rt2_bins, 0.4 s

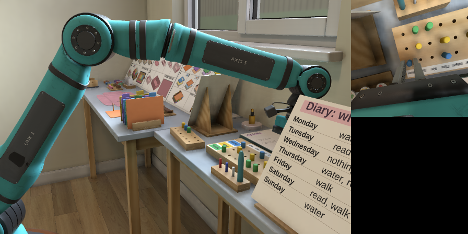R 694 -524 43, -23 5 -97, 24 97 0, 20. Camera -9 -943 404, 60 75 -28, 78 -63 -2

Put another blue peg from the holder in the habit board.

0 128 128 157 128 128 128 208
